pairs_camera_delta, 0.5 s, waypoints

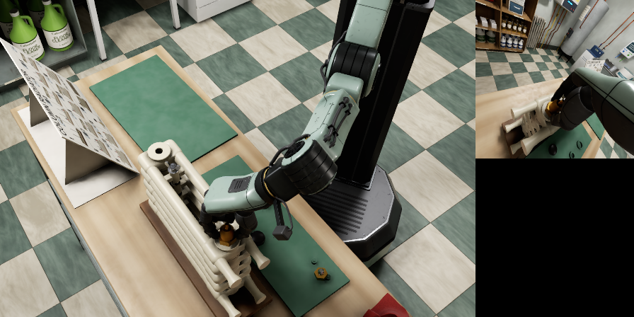R -23 147 980, -6 67 74, -95 -27 16, 13, tips 7 33 147, 22 77 150, 8 54 76, -13 52 67. Base. Camera 1126, 0 -61 -79

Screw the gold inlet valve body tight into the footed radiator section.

position x=+1 y=-1 z=+0 rotation rx=+0.1 ry=-7.6 rz=-9.9 grip=+3 thumb thumb_x=+1 thumb_y=-2 thumb_z=+0 index index_x=+0 index_y=+2 index_z=+0 middle middle_x=+0 middle_y=+0 middle_z=+0 ring ring_x=+0 ring_y=+0 ring_z=+0 | base forward=+0 left=+0 turn_left=+0.0
